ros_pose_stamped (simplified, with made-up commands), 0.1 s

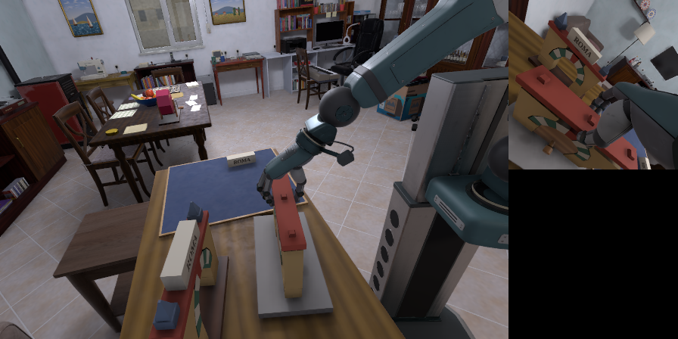R 78 -516 217, -4 -1 -100, 7 -100 1, 43, tips 15 16 124, 22 74 126, 5 74 124. Base. Camera 534 -535 589, -84 -8 -53, -3 100 -9
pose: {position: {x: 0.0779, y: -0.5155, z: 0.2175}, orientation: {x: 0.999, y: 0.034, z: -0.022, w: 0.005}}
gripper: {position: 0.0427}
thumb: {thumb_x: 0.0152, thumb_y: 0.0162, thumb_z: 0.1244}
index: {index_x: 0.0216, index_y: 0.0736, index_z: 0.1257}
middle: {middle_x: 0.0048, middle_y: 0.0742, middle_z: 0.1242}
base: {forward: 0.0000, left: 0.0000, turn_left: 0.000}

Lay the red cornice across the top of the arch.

pose: {position: {x: 0.0778, y: -0.5152, z: 0.2190}, orientation: {x: 0.999, y: 0.033, z: -0.022, w: 0.005}}
gripper: {position: 0.0282}
thumb: {thumb_x: 0.0169, thumb_y: 0.0360, thumb_z: 0.1211}
index: {index_x: 0.0210, index_y: 0.0622, index_z: 0.1235}
middle: {middle_x: 0.0049, middle_y: 0.0675, middle_z: 0.1221}
